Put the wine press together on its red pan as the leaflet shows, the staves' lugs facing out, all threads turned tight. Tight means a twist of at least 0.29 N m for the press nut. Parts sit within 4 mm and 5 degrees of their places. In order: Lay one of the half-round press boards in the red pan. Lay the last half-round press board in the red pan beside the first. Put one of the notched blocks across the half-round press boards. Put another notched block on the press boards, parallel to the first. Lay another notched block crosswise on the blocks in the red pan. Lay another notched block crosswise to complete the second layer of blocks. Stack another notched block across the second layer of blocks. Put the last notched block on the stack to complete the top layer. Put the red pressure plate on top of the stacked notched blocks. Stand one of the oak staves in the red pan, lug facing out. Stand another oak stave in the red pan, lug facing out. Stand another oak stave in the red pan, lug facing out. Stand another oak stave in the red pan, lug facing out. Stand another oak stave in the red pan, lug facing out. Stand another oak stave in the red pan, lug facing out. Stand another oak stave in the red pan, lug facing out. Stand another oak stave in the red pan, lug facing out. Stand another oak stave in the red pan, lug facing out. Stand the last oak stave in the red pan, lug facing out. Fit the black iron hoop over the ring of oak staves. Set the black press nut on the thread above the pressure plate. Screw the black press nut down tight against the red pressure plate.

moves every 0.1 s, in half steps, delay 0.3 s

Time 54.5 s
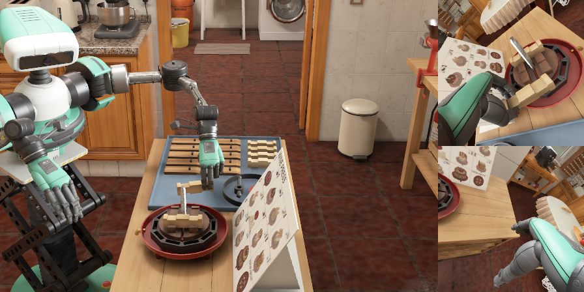C527 R402686539500600500581500441096t515488623i521606624m504606625r487607622l472604602e308679551 L489718616500600502489498599018t515469624i523436625m506436625r490457556l478459551e459665718

L491510473
L494508482
L498502492500500500500
hold
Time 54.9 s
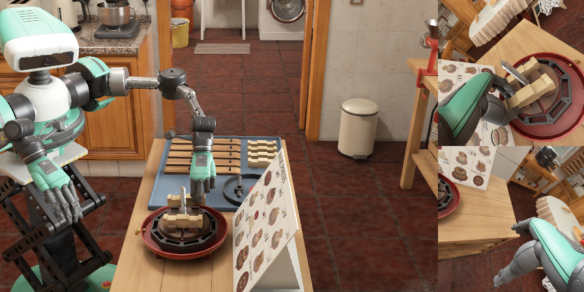C527 R402686538500600500581500441096t515488623i521606624m504606625r487607622l472604602e308679551 L484720601500600502501498600018t515469624i523436625m506436625r490457556l478459551e459666703

hold
hold
hold
hold
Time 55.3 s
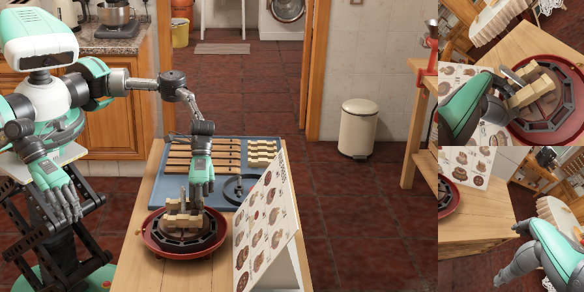C527 R402686539500600500581500441096t515488623i521606624m504606625r487607622l472604602e308679551 L483721598500600501501499600018t515469624i523436625m506436625r490457556l478459551e459667701

L500500500498502501500
L499500498497502502500
L498502501498502504500
L498502501498502504500
L500506500499502503500
L500508500
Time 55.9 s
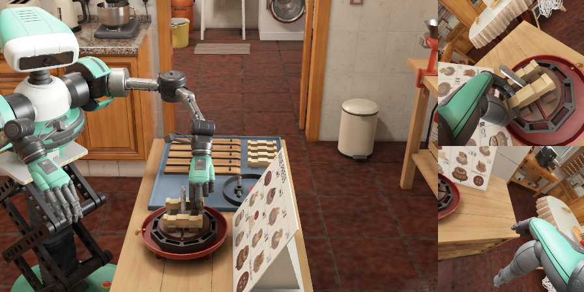C527 R402686539500600500581500441096t515488623i521606624m504606625r487607622l472604602e308679551 L483721598499600500502500600018t515469624i523436625m506436625r490457556l478459551e459668701

L500510500
L498510501
L498512501
L500512500
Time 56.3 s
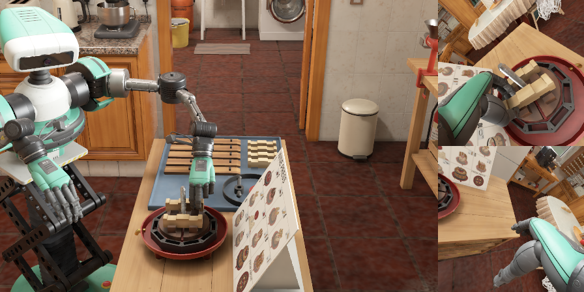C527 R402686539500600500581500441096t515488623i521606624m504606625r487607622l472604602e308679551 L483723598497600500503501600018t515469624i523436625m506436625r490457556l478459551e459669701

L500510500
L499510498
hold
L500498500
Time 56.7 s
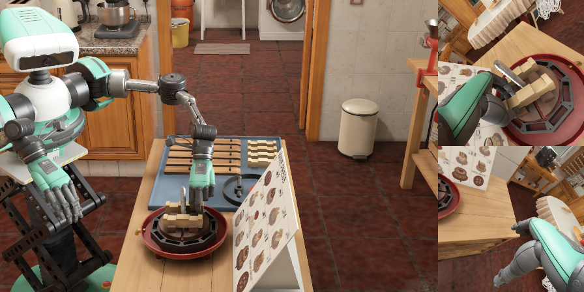C527 R402686539500600500581500441096t515488623i521606624m504606625r487607622l472604602e308679551 L483725598497600500503500600018t515469624i523436625m506436625r490457556l478459551e459670701

Lm499514494
L500500500
hold
hold
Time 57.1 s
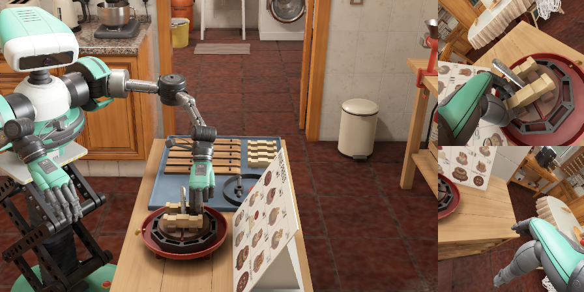C527 R402685539500600500581500441096t515488623i521606624m504606625r487607622l472604602e308679551 L483726598497600499503501600018t515469624i523436625m506436625r490457556l478459551e459670701

hold
Lt502476491m500513494
Lt501488497i500506499m500506498
L500498500t500501500i500499500m499500500
L500496500m499499500
L500494500t500501500i500498500m500498500
L500480500t500501500i500498500m500498500
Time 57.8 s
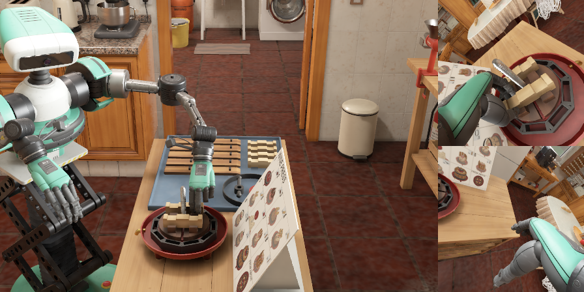C527 R402686539500600500581500441096t515488623i521606624m504606625r487607622l472604602e308679551 L483726598497600499503501600019t515470624i524435625m506436625r490457556l478459551e459670701

L500464504t500503500i500497500m500497500
L508456521
L520458542t500503500i500499500r500502504l500501502
L536472574r500501503l500502505
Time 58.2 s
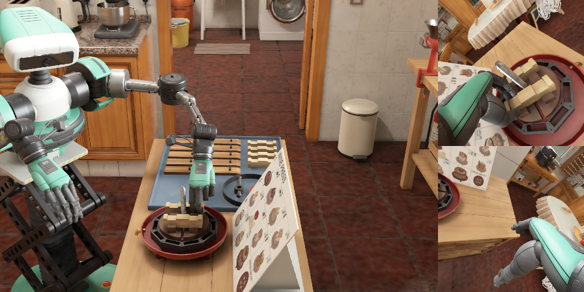C527 R402686539500600500581500441096t515488623i521606624m504606625r487607622l472604602e308679551 L483723598497600499503501600024t515472624i523433625m506433626r490457556l478459551e459670701

L550486601499500498500m501499500r500502507e505496583
L556504620501500495500r500500504e500500595
L558508623501500490500r500500503l501500502e491502600
L558518626501500486500r500500502e486506599
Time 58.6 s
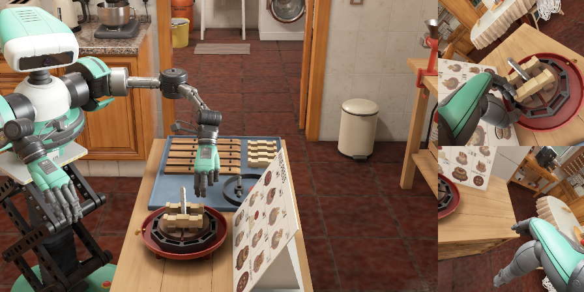C527 R402686538500600500581500441096t515488623i521606624m504606625r487607622l472604602e308679551 L488716609498600499503501600029t515475624i523431625m506431626r490458559l478460555e459667708

L558518623500500484500r500500502l501500502e480506593
L557522624502500483500r500500502l500500502e476508586
L558522623502500483500e472508579
L557528624502502483500r500501501l500500501e469508574
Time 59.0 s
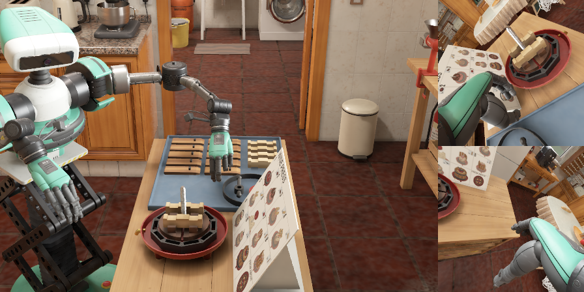C527 R402686539500600500581500441096t515488623i521606624m504606625r487607622l472604602e308679551 L499718635506600499503501600030t515475624i523431625m507430626r490459564l479461557e458668728

L557528622500502484500r500501501e468506565
L556532623500500488500
L557530622501498490500
L560532622
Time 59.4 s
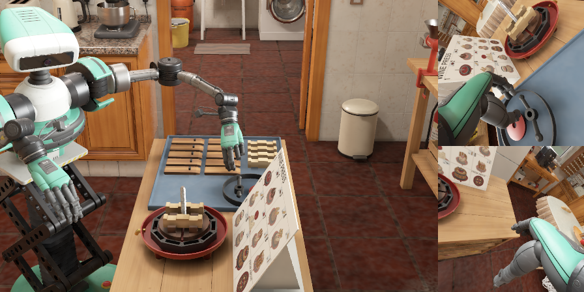C527 R402686539500600500581500441096t515488623i521606624m504606625r487607622l472604602e308679551 L511723661519598499504500600030t515475624i523431625m507430626r490459566l478461559e451669745

L559536621501500497500
L554538612
L548536597
L535532572
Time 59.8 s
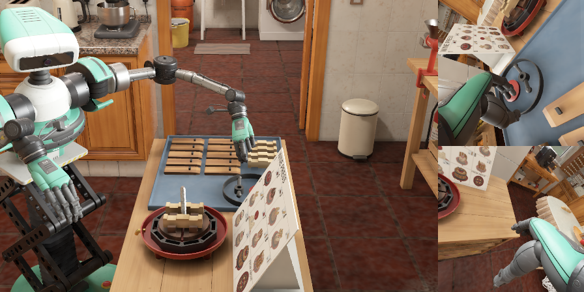C527 R402685539500600500581500441096t515488623i521606624m504606625r487607622l472604602e308679551 L523730686524597500503500600030t515475624i523431625m507430626r490460566l478461559e446671755

L521528543
L511516519
hold
hold
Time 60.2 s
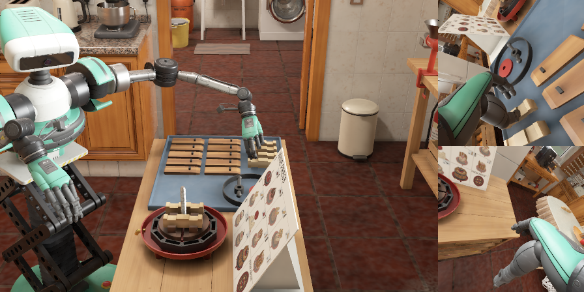C527 R402686539500600500581500441096t515488623i521606624m504606625r487607622l472604602e308679551 L531737705524597499503500600030t515475624i523431625m507430626r490460566l478461559e446674754

hold
L497512499501500502500
L496526500
L497534499e505502493
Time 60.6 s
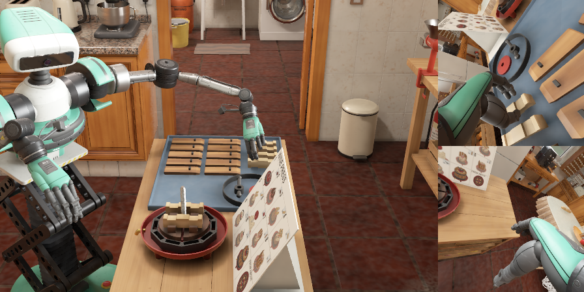C527 R402686539500600500581500441096t515488623i521606624m504606625r487607622l472604602e308679551 L532739706525597500503500600030t515475624i523431625m507430626r490460566l478461559e446674753

L499532498
L499518498
L498508501
hold
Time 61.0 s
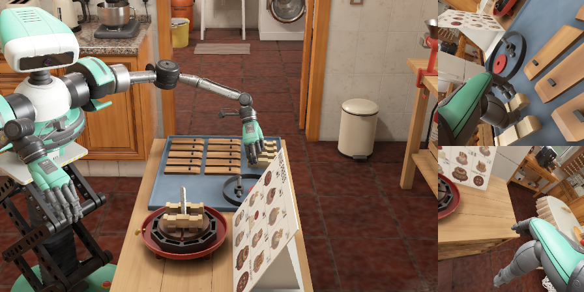C527 R402686539500600500581500441096t515488623i521606624m504606625r487607622l472604602e309679551 L531744706524597500504499600030t515475624i523431625m507430626r490460566l478461559e447675753

hold
Lt500496500i500504500m500506499
hold
Li500504500m500505500
Lt500497500i500504500
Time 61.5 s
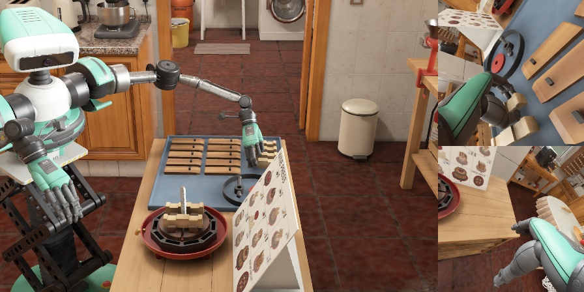C527 R402686539500600500581500441096t515488623i521606624m504606625r487607622l472604602e309679551 L531746706524597500503499600029t515475624i523431625m507431626r490460566l478461559e447675752

Lt500501500i500504500m500499500
Lt501495499i500502500m499503499
Lt502481494i499507497m499509496r500500498l501500498
Lt503470489i498512496m499515494r500500497
L496492498t504468487i498514494m499515493r500500497l501500497
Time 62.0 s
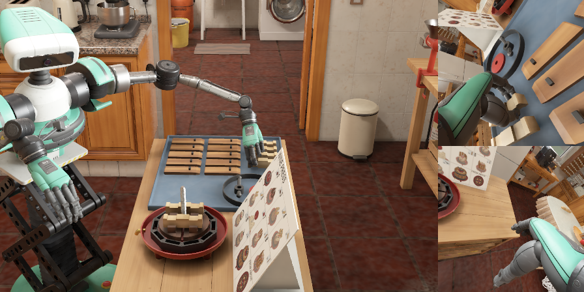C527 R402686539500600500581500441096t515488623i521606624m504606625r487607622l472604602e309679551 L531745706524597500503499600022t515473624i524436625m507435626r490460566l478461559e447675752

L491478493i498516494m499516493r500500497
L476466479500502500500r500500497l501500498
L451458459500506500500t503470488i498515495r500500497l500500498
L430454439500516500500t503471488m500515494r500500497l500500498
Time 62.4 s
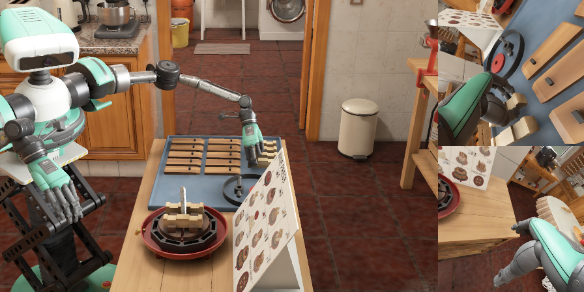C527 R402686539500600500581500441096t515488623i521606624m504606625r487607622l472604602e309679551 L531745706524597500503499600018t515470624i523436625m506437625r490460563l479461557e447675752

L415452427498526501500
L411454420498536501500t502473489i498513495m500513494r500499497l500499498
L408458417501544502500t502475491i498513496m500513494
L409460416501550502500t502476491i498512496l500499498
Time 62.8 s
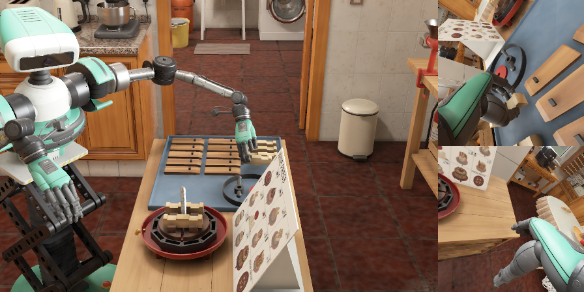C527 R402686539500600500581500441096t515488623i521606624m504606625r487607622l472604602e309679551 L522738698524597499509499600018t515470624i524437625m505437625r490460560l479461554e443672758

L410460414498554501500r500499499l500499499
L411462411498556501500t501477492m500512495l500499499e523496468
L412462410498554501500t501478492i498511496r499499499l500499499e529496458
L414464409498554501500r499499499e535494445
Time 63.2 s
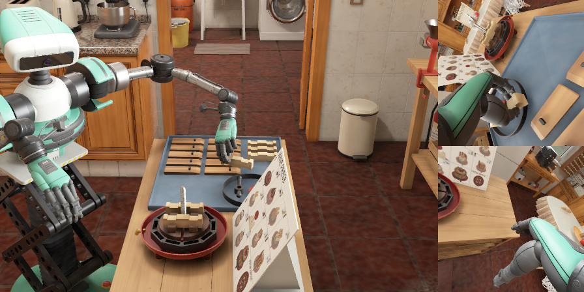C527 R402686539500600500581500441096t515488623i521606624m504606625r487607622l472604602e309679551 L504729681523597492537499593018t515470624i524437625m506437625r490459557l479460552e443671759

L415468406499554503500i499511497r500499499
L418468404501552502500t501477492
L422468402500552500500i499512496r500499500
L424470398498552501500e534494399
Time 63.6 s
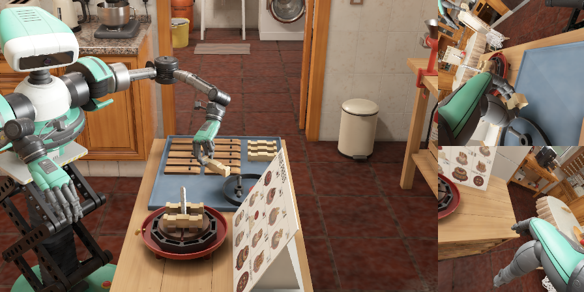C527 R402686539500600500581500441096t515488623i521606624m504606625r487607622l472604602e308679551 L486721662518597483569500572018t515470624i523437625m507437625r490458556l478458551e448670751

L428472394498554501500e529492383
L437478389500552500500t502477492i498510497e519492371
L446484383500548500500e508496359
L465492384497538499500e495496357
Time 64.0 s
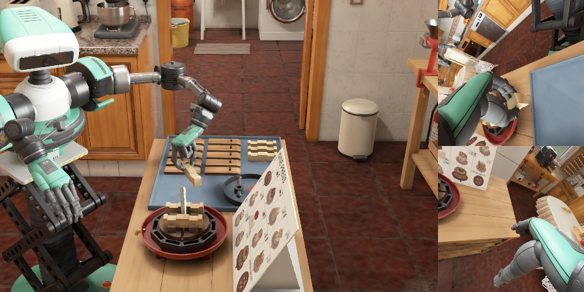C527 R402686539500600500581500441096t515488623i521606624m504606625r487607622l472604602e308679551 L470715641510597478591500541018t515470624i524437625m507437625r490457556l478458551e456670733

L488504389499528498500t502478493e480498359
L510510406499518498500e470498374
L523516433499510498500
L527516459499504498500
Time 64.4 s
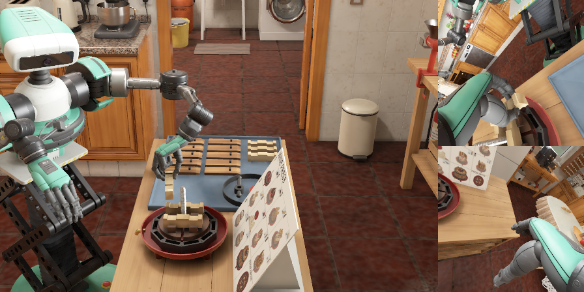C527 R402686539500600500581500441096t515488623i521606624m504606625r487607622l472604602e308679551 L460712617501597476600501508018t515470624i524437625m507437625r490457556l478458551e459669704

L524512477
L516506488
hold
L504500500
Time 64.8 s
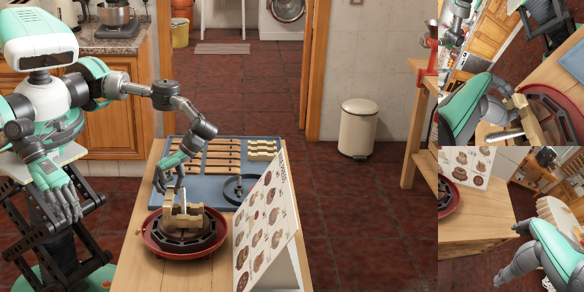C527 R402686538500600500581500441096t515488623i521606624m504606625r487607622l472604602e308679551 L463714601499597476600501498019t515471624i524437625m507437625r490457556l478458551e453669683

hold
hold
hold
L498500501498500501500t502479493i499509497m499511495
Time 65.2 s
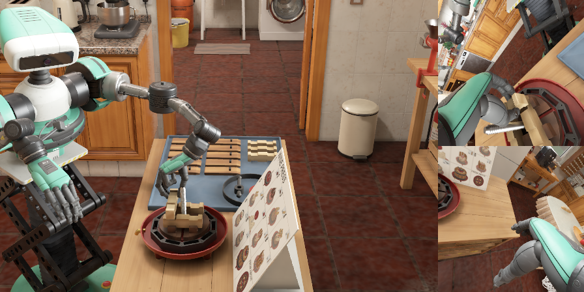C527 R402686539500600500581500441096t515488623i521606624m504606625r487607622l472604602e308679551 L466715600499597476600500499019t515471624i524437625m507437625r490457556l478458551e452669679

L498500501497500502500
L501500502497500502500
L501500502496500500500
L501500502494500501500
L498500501495500503500
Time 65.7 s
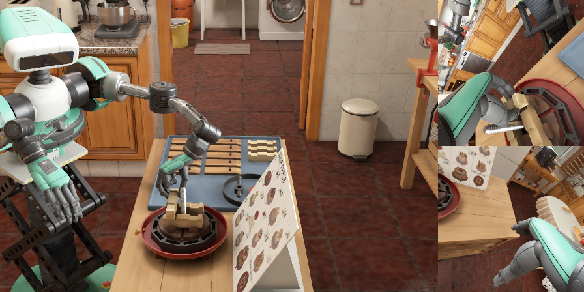C527 R402686539500600500581500441096t515488623i521606624m504606625r487607622l472604602e308679551 L466716600499597475600501499019t515471624i524437625m507437625r490457556l478458551e452670680

L498502501497500502500t502478493i498510497
L500508500
L501512502
L500512500
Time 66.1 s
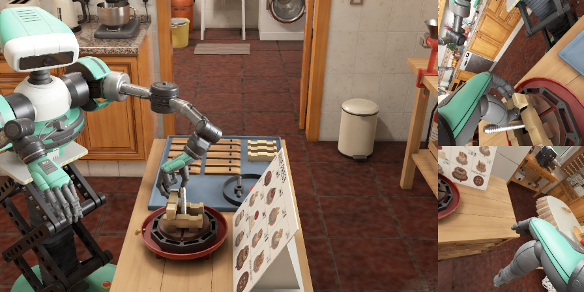C527 R402686539500600500581500441096t515488623i521606624m504606625r487607622l472604602e308679551 L466716600498596471600502499019t515471624i524437625m506437625r490457556l478458551e453670682

L500510500
L500510500
L498510501
L498510501
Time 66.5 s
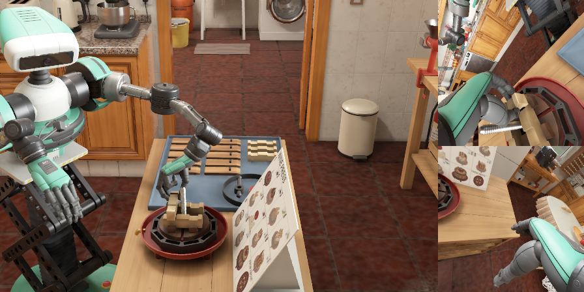C527 R402686539500600500581500441096t515488623i521606624m504606625r487607622l472604602e308679551 L466718600498596471600502499019t515470624i523437625m506437625r490457556l478458551e453672682

hold
L501504502
hold
hold
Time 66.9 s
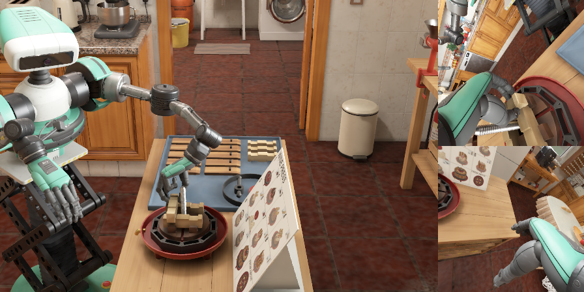C527 R402686539500600500581500441096t515488623i521606624m504606625r487607622l472604602e308679551 L466720600498596471600502499019t515470624i523437625m506437625r490457556l478458551e453673682

Lt502485496i499507498m500508497
L500502500t500496499i500502499m500503499
L500500500t500501500i500499500m500499500
L501498502t500501500i500498500m500499500
